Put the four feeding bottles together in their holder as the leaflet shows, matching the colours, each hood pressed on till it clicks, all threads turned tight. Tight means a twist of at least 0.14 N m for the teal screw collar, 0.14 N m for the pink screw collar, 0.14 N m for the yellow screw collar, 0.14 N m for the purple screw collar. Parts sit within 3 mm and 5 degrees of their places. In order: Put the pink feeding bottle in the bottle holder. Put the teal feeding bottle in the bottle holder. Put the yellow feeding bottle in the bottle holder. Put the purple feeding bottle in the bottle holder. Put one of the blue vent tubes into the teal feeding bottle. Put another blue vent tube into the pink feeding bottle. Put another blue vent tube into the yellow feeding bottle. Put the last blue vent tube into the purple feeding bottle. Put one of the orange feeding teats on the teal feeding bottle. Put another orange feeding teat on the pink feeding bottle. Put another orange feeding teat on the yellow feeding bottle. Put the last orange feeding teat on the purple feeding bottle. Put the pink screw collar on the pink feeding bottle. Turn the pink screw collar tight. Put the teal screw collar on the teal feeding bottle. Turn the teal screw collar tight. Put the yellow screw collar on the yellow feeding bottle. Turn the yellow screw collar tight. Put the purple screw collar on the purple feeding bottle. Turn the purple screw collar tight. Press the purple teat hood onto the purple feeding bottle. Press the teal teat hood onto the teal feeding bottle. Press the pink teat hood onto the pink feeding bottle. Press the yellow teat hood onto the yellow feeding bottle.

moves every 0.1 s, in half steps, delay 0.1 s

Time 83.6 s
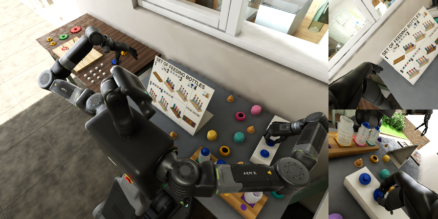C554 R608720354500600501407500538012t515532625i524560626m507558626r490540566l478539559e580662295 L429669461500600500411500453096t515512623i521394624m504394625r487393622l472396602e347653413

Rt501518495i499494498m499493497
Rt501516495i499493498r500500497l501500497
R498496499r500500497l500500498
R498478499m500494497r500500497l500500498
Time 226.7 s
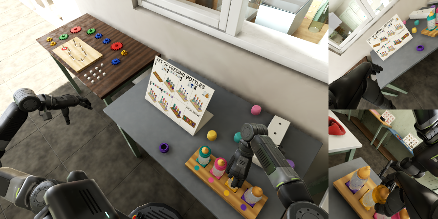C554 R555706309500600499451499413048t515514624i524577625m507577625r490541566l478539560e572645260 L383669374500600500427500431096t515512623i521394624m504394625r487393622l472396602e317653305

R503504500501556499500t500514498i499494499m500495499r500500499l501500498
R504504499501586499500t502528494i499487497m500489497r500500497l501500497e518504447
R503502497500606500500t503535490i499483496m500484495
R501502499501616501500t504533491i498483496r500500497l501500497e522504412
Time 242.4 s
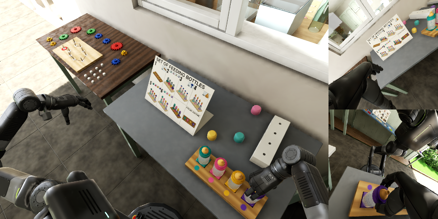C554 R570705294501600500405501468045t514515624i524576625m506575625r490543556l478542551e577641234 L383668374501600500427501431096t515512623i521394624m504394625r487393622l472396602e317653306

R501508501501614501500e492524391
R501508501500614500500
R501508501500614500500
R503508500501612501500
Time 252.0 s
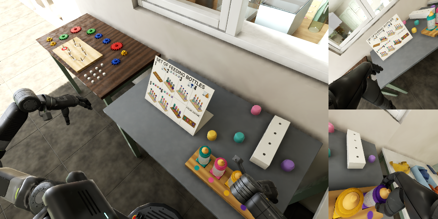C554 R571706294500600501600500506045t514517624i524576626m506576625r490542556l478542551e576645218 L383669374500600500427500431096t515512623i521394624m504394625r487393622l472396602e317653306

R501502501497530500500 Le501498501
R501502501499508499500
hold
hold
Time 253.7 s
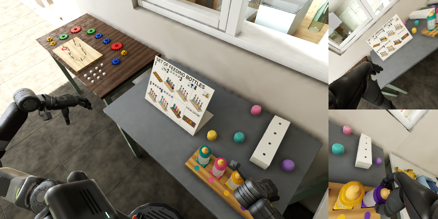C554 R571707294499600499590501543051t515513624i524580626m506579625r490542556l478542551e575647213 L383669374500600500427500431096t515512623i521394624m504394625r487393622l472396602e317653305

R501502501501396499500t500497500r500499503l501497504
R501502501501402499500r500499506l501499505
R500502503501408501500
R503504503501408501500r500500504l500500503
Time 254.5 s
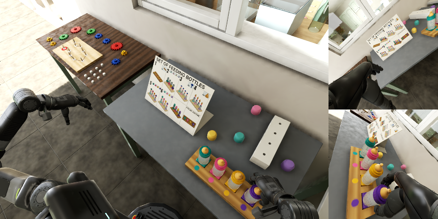C554 R571706294500600500481501598060t515509624i524584626m506584625r490540565l478539559e568655194 L383668373500600500427501431096t515512623i521394624m504394625r487393622l472396602e317653306

R500502503500396500500
R500502503500390500500e531466586
R500502503500386503500
R500502503499386501500e522464606 Le501496501
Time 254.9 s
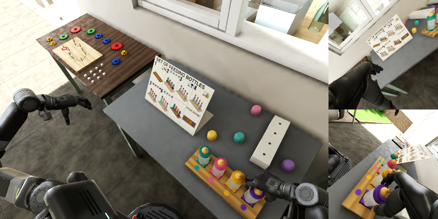C554 R571706294501600500421501561060t515509624i524584626m506584625r490540566l478539559e573651206 L383668373500600500427501431096t515512623i521394624m504394625r487393622l472396602e317653305

R500504503500386500500
R501502501500386500500e508474603
R500504500499386499500
R500504500499386499500e498480591
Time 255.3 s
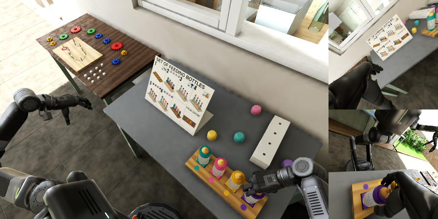C554 R571706294500600501401500489060t515509624i524584626m506584625r490540566l478539559e577645226 L383669374500600500427500431096t515512623i521394624m504394625r487393622l472396602e317652305

R500504500499386499500e490476579
R503502500499396499500
R503502500499408499500e491482547
R501502499499436499500
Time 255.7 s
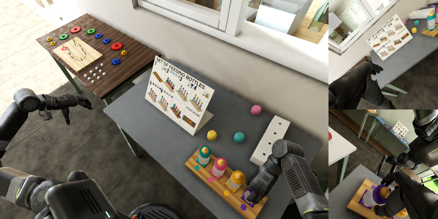C554 R571706294500600501434500425060t515509624i524584626m506584625r490540566l478539559e576642242 L383669374500600500427500431096t515512623i521394624m504394625r487393622l472396602e317653305

R500502500499468499500
hold
hold
Rt500501500m500499500
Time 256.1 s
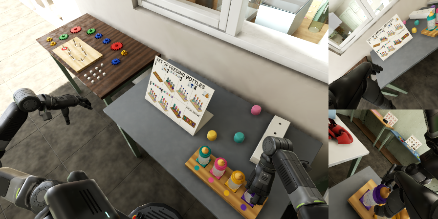C554 R571706294500600500452500412060t515509624i524584626m506584625r490540566l478539559e575641245 L383669374500600500427500431096t515512623i521394624m504394625r487393622l472396602e317653305

R501504499t500505500i500495500m500495500
hold
Rt500505500i500495500m500495500
Rt500504500i500495500m500495500
Rt500504500i500495500m500495500
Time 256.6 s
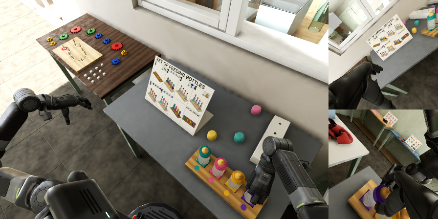C554 R571707294500600500451500413050t515514624i524579626m506579625r490540566l478539559e575641245 L383669374500600500427500431096t515512623i521394624m504394625r487393622l472396602e317653305

R500502500500504500500t500499500i500494500m501500500
R501502501500526500500t500507499i499497499m500497499
R501502501500556500500t501521496i499492498m500491497r500500498l501500498
R503504500500586500500t503534492i498487497m499485496r500500497e505506460
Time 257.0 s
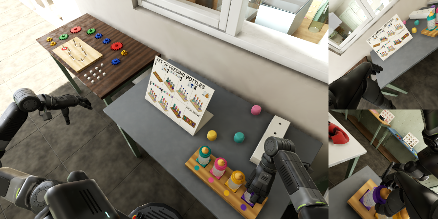C554 R571706294500600500442500418047t514514624i524576625m506577625r490540566l478539559e575641245 L383669374500600500427500431096t515512623i521394624m504394625r487393622l472396602e317653305

R501504499501606499500t504534491i498484497m499484495l501500497
R501502499503616500500t504534491i498482497m499482495r500500497e506506419
R500504497501618501500t504534490m500482495r500500497l500500498 Le500504503
R501502499501618501500i498481496l500500498
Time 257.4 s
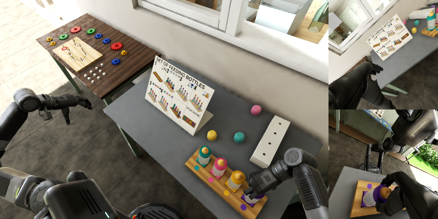C554 R571707294501600500403501477044t514517624i524576625m506576625r490540562l479539556e577643234 L383669374500600500427500431096t515512623i521394624m504394625r487393622l472396602e317652305

R500504500500616500500i498482496r500500497l500500498
R501502501501618499500
R500504500501618499500r500501497l500501498
R500504500503614500500
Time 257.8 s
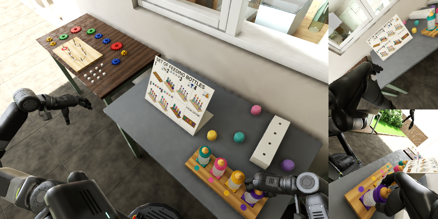C554 R571707294501600499416501554044t514517624i524576625m506576625r491540559l479540554e575648214 L383668373500600500427501431096t515512623i521394624m504394625r487393622l472396602e317653305

R499504501503610500500
R500502503501602501500r499501498l500501498
R500502503500596500500e475524451
R500504503500592500500
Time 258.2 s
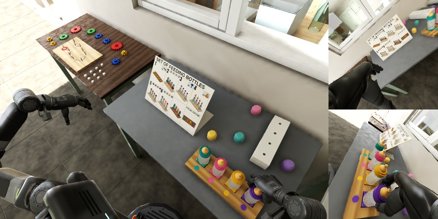C554 R571707294500600500473501596044t514517624i524576625m506576625r490542557l478541552e570654197 L383668373500600500427501431096t515512623i521394624m504394625r487393622l472396602e317653305

R500504503500592500500
R501504501500592500500t505534490r500502500
R501504501500594500500
R501504504500596500500
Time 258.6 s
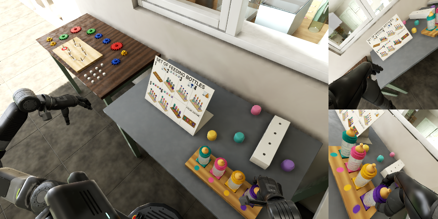C554 R571707294500600499534501594044t515517624i524576625m506576625r490543556l478541551e567656192 L383668373500600500427500431096t515512623i521394624m504394625r487393622l472396602e317653306

R501504504500596500500
R503504503499584499500e528470569
R501504501499570499500
R501504501499552499500
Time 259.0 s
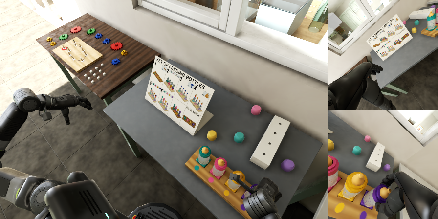C554 R571707294499600500581500558044t515517624i524576625m506576625r490543556l478541551e572652202 L383668374500600500427501431096t515512623i521394624m504394625r487393622l472396602e317653306

R501504501499540499500
R504502501499530499500
R503504503499524499500
R501504501499522501500
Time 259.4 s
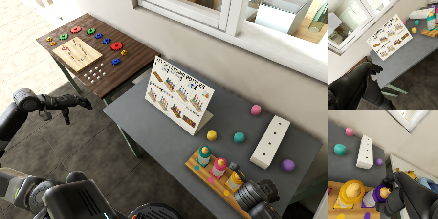C554 R571707294500600500594500535044t515517624i524576625m506576625r490543556l478541551e575650211 L383669373500600500427500431096t515512623i521394624m504394625r487393622l472396602e317652305

R501504501499522501500
R503504500500522500500
R501504501499522499500
R501502501500522500500
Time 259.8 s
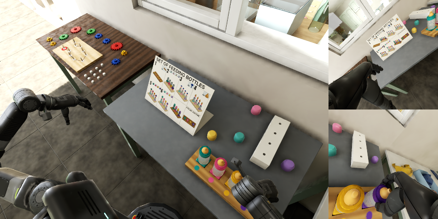C554 R571707294500600500598500521044t515517624i524576625m506576625r490544556l478541551e576649215 L383669373500600500427501431096t515512623i521394624m504394625r487393622l472396602e317652305

R501502501500522500500
R501502501500522500500
R501502501499522499500
R501502501499522499500e499462530 Le503500503
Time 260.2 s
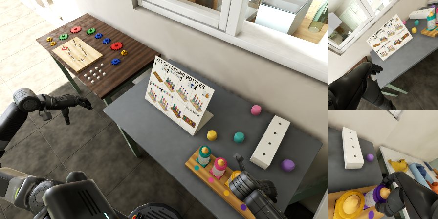C554 R571707294500600500600500506044t514517624i525576625m506576625r490543556l478541551e576648220 L383669373500600500427500431096t515512623i521394624m504394625r487393622l472396602e317652305

R501504501500520500500
R503502500500516500500
R500504500500512500500
R500502500500508500500
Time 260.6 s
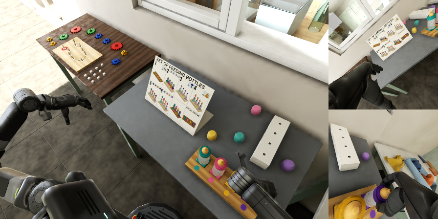C554 R571707294500600500600500494044t513517624i525576625m507576625r490544556l478541551e577643225 L383669374500600500427500431096t515512623i521394624m504394625r487393622l472396602e317652305

R501502501500508500500
R501502501500508500500
R501502501500508500500t508535490i497482496
R501502501500508500500
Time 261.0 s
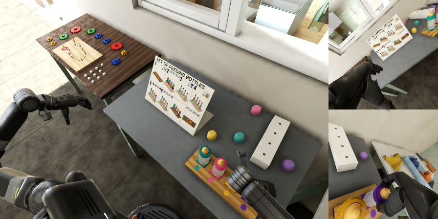C554 R571707294500600500599500489044t512517624i525576625m507576625r490544556l478541551e577643226 L383669374500600500427500431096t515512623i521394624m504394625r487393622l472396602e317652305

R501502501500510500500
R501502501500510500500
R501502501500500500500
Rt509535490
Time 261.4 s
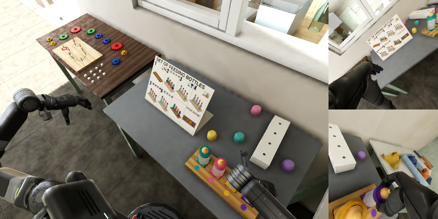C554 R571707294500600500599500484044t512517624i524576625m507576625r490543556l478541551e577643228 L383669374500600500427500431096t515512623i521394624m504394625r487393622l472396602e317652305

hold
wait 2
R500504500500502500500
R500504500500510500500
R500502500500516500500
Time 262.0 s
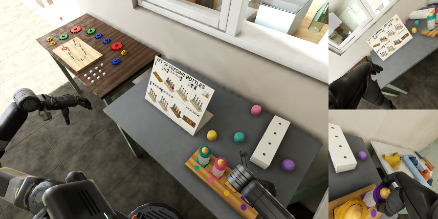C554 R571707294500600500599500487044t514517624i524576625m506576625r490543556l478541551e577643227 L383669374500600500427500431096t515512623i521394624m504394625r487393622l472396602e317652305

R501502501
R501502501500506500500t509535490
hold
hold
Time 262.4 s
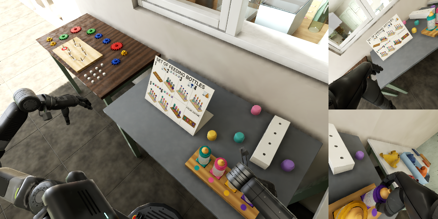C554 R571707294500600500598500480044t514517624i524576625m506576625r490543556l478541551e577643229 L383669374500600500427500431096t515512623i521394624m504394625r487393622l472396602e317652305

Rt505518497i498491499m500491498
Rt499500500i500499500m500499500
Rt499499500i500501500m500501500
Rt500499500i500502500m500502500
Rt501499500i500502500m500502500
Rt501498500i500503500m500502500
Rt501492500i500507500m500508500r500498503l500500502
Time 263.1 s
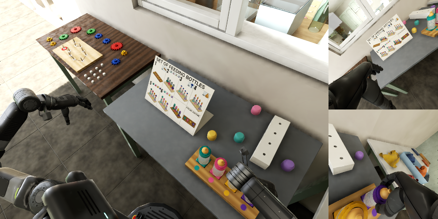C554 R571707294500600500598500480050t513514625i524578626m507579626r490544556l478541551e577643229 L383669374500600500427500431096t515512623i521394624m504394625r487393622l472396602e317652305

R501498501t501490500i499510500m500511500r500499503l500499503
R501476501t501493500i499507500m500508500r500498506l501498506
R504446501500498500500m500503500
R509408506500494500500r500500504l500500503
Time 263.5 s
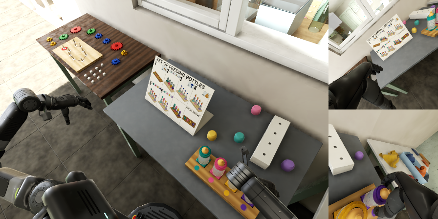C554 R571705294500600500598500479068t515505625i524588626m507588626r490542560l478540554e577643229 L383669374500600500427500431096t515512623i521394624m504394625r487393622l472396602e317652305

R524400515500490500500r500500502l500500502e494468486
R561440540500488500500t500501500r500500502l500500502e496472499
R594496561499484501500
R610544574497482500500r500499501
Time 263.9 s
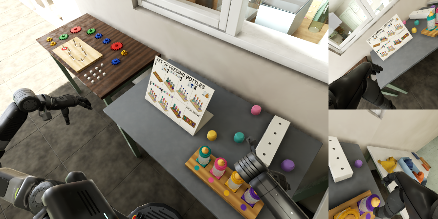C554 R576688297500600501599500485069t515504625i524588626m507589626r490541564l478539558e576638226 L383669373500600500427501431096t515512623i521394624m504394625r487393622l472396602e317652305

R613568574499480499500r500499501
R610578574501478499500
R610578571501478499500r500500501
R608578572503480497500e497518564
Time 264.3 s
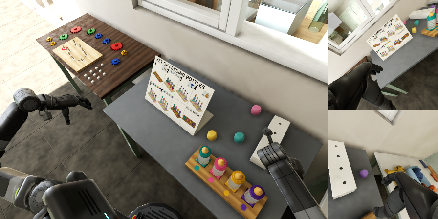C554 R598698311499600499600501498068t515505625i524588626m507589626r490540565l478539559e576640234 L383669374500600500427500431096t515512623i521394624m504394625r487393622l472396602e317652305

R607580571503484497500e492522574
R600582567503488497500l500500501e487528579
R586584556501490499500
R553574535
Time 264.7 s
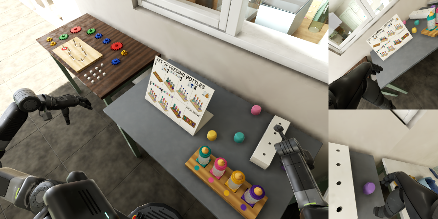C554 R619713325499600499600501509068t515505625i524588626m507589626r490540566l478539559e575645248 L383669374500600500427500431096t515512623i521394624m504394625r487393622l472396602e317653305

R523564514
R504538501503498497500
hold
hold
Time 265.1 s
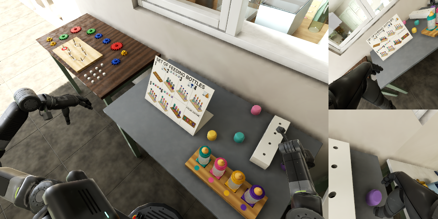C554 R626724329500600499599500512068t515505625i524588626m507589626r490541566l478539560e573652256 L383669374500600500427500431096t515512623i521394624m504394625r487393622l472396602e317652305

R500504500
Rm500499500e503502497 Le506512508
R501512501t500504500i500497500m500495500
R500526500
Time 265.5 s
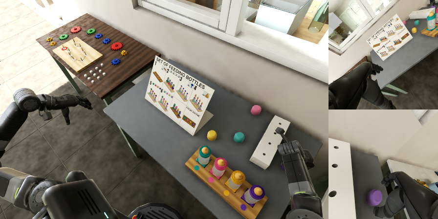C554 R626725329500600500599500513068t515505625i524588626m507588626r490541566l478539560e574652256 L383669374500600500427500431096t515512623i521394624m504394625r487393622l472396602e317653305

R499536501t500504500i500497500m500495500
R497550503t500504500i500496500m500495500
R499548501t500504500m500495500
R499540501t500504500i500496500m500494500
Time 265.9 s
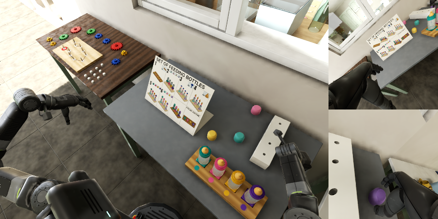C554 R625731329500600500599500513058t515510625i523584626m507582626r490541566l478539560e573656257 L383669374500600500427500431096t515512623i521394624m504394625r487393622l472396602e317654306

R501524499t500504500i500496500m500494500
R500512500t500504500i500495500m500494500
Rt500504500i500495500m500494500
Rt500499500i500495500m500499500
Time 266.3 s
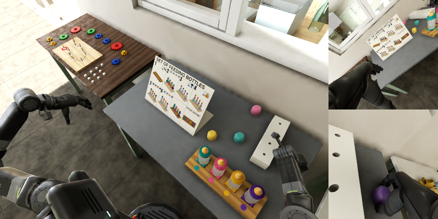C554 R625736330500600500599500513048t515514625i523579626m507576626r490541566l478539560e573659258 L383669374500600500427500431096t515512623i521394624m504394625r487393622l472396602e317654306

Ri500494500m500500499
Ri500494500
Ri500497500
Rt501512499i500496499m500494499r500500499l501500499
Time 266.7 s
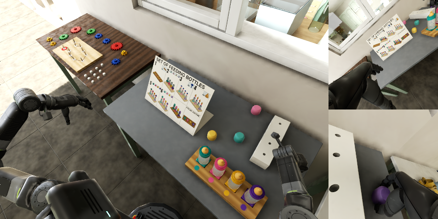C554 R625736330500600500599500513047t515512625i524573626m507575625r490541566l478539560e573659259 L383669374500600500427500431096t515512623i521394624m504394625r487393622l472396602e317654306

Rt502525495i499490497m499488497r500500497l501500497
Rt503536491i498484496m499484495
Rt503535491i498483496m499484495r500500497l501500497
R500502497t502535490i498480495m500482494r500500497l501500498
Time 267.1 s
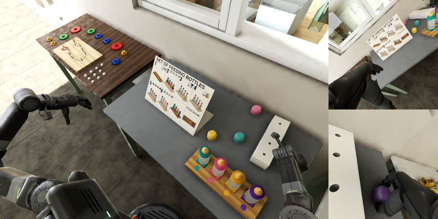C554 R625736330500600500599500513042t515516624i524573626m506573625r490540563l479539557e573659259 L383669374500600500427500431096t515512623i521394624m504394625r487393622l472396602e317654306

Rt502534491l500500498
Rt501526494i498485496m500487496r500500497l500500498
Ri498486497l500500498
Rr500501497l500501498
Rt503526495i499487497l500501498
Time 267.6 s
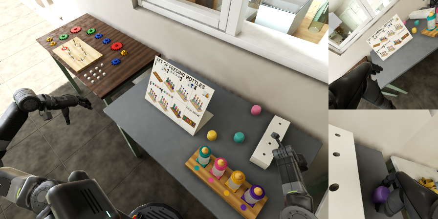C554 R625736329500600500599500513042t515515624i524572626m506572625r490540559l479540554e573659258 L383669374500600500427500431096t515512623i521394624m504394625r487393622l472396602e317654306

R501496499
R500478497r499501498l500501498
R496452496500502500500
R484422490
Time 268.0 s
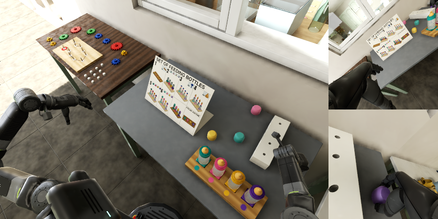C554 R625733329500600500599500513042t515515624i524572626m506572625r490542557l478541552e573658258 L383669374500600500427500431096t515512623i521394624m504394625r487393622l472396602e317654306

R467404479500504500500m500488497r500502499e515444453
R446402461499506501500t502529493i498485496m500487496e515440433
R426412447499506501500t502533492i498483496m500485495e513450423
R413424437499508501500t503536490i497482495m499483494e510462421
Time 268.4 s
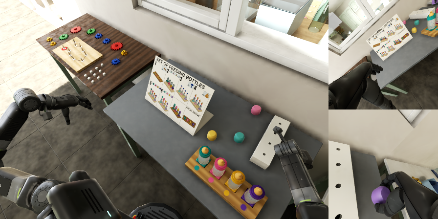C554 R617715324500600500600500510042t515515624i524572626m506572625r490543556l478541551e576649249 L383669374500600500427500431096t515512623i521394624m504394625r487393622l472396602e317654306

R407432435499508501500e506472425
R403436433499510501500e503478433 Le503500503
R404436435499510501500t503536490e499480443
R403438433499510501500
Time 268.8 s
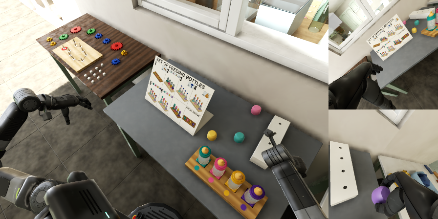C554 R599701312501600501600499504042t515515624i523572626m506572625r490543556l478541551e577643234 L383669374500600500427500431096t515512623i521394624m504394625r487393622l472396602e317653306

R404434435499510501500
R403436433499508501500
R412454439497506503500
R432502453497506503500
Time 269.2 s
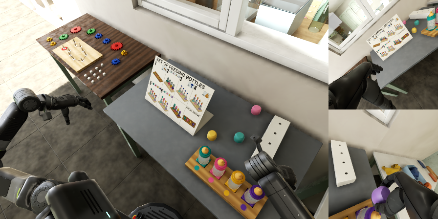C554 R580687299501600501600499498042t515515624i523572626m506572625r490543556l478541551e576641224 L383669374500600500427500431096t515512623i521394624m504394625r487393622l472396602e317654306

R454548469
R477566486t503535490e501510501
R493556496t502527494i499486497m500488496e500502503
R500532500t502526495e500502503
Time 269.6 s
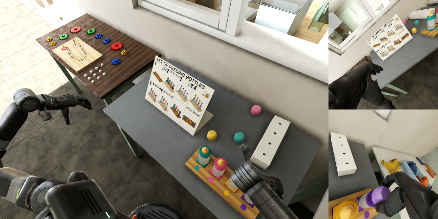C554 R571694294500600500600500496042t515515624i523572626m506572625r490543556l478541551e576643222 L383669374500600500427500431096t515512623i521394624m504394625r487393622l472396602e317654306

hold
hold
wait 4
R503504503
hold
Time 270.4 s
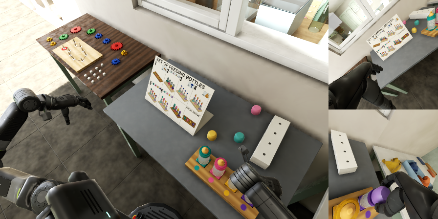C554 R571697294500600500600500496042t515515625i524572626m506572625r490543556l478541551e576643223 L383669374500600500427500431096t515512623i521394624m504394625r487393622l472396602e317654306

hold
hold
hold
R501508501
R503512500
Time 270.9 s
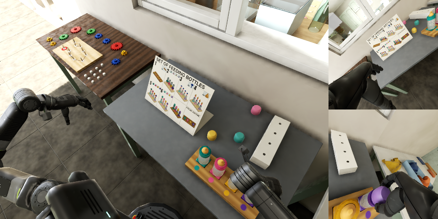C554 R571697294500600500600500496042t515515625i524572626m506572625r490543556l478541551e576643223 L383669374500600500427500431096t515512623i521394624m504394625r487393622l472396602e317654306

R503514500
R503514500
R501514501
R501512501
